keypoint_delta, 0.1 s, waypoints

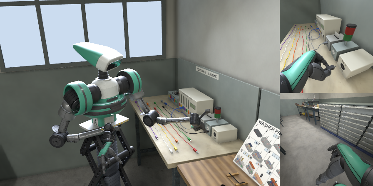R -186 759 1096, 43 80 -41, -70 1 -72, 72, tips 15 -12 123, 15 106 124, 6 43 74, -10 40 66, -22 39 60. L 414 757 1467, 58 81 12, 20 0 -98, 2, tips 16 -35 124, 16 -59 125, 7 -45 62, -10 -43 56, -22 -42 51. Base. Camera 850, -1 30 95, 100 5 0

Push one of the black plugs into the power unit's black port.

R500500500497500497503500503t500500500i500500500m500500500r500500500l500500500 L518520506499501508500501499t502486495i502514495m500500501r500500500l501501501 B500500500
